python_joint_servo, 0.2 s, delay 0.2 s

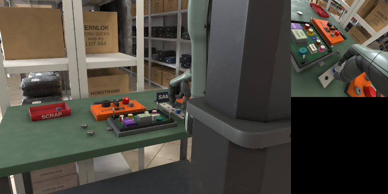R joints 36 13 109 34 -102 -51, 531 -184 48, 0 0 -100, 89 46 0, 15, tips 19 32 149, 20 81 150, 8 52 89, -13 49 79. Torso joints 661. Base. Camera -326 281 367, 90 -33 -28, -34 -94 0
arm.servo_j([0.635, 0.225, 1.908, 0.587, -1.778, -0.885])
arm.gripper.move(0.015)
arm.move_thumb(0.019, 0.032, 0.149)
arm.move_index(0.020, 0.081, 0.150)
arm.move_middle(0.008, 0.052, 0.089)
arm.move_ring(-0.013, 0.049, 0.079)
torso.move(0.661)
base.move(0.000, 0.000, 0.000)

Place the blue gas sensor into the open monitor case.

arm.servo_j([0.636, 0.209, 1.876, 0.582, -1.736, -0.914])
arm.gripper.move(0.014)
arm.move_thumb(0.019, 0.033, 0.149)
arm.move_index(0.020, 0.080, 0.150)
arm.move_middle(0.008, 0.052, 0.090)
arm.move_ring(-0.013, 0.049, 0.080)
